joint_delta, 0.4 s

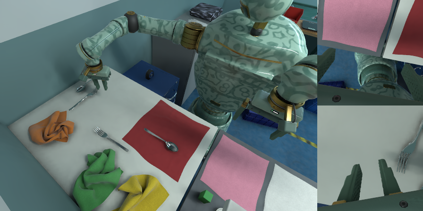R joints 116 77 -101 90 124 -107 16, 503 -513 868, 2 -3 -100, 51 -86 4, 29. L joints 140 41 -98 125 153 -107 115, 393 143 1003, 0 0 -100, -2 -100 0, 110. Torso joints 191. Base. Camera 773 7 1405, -51 -32 -79, -57 82 4

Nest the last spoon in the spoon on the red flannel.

R460516515348443543459500 L500500500500501500500500 B500500500
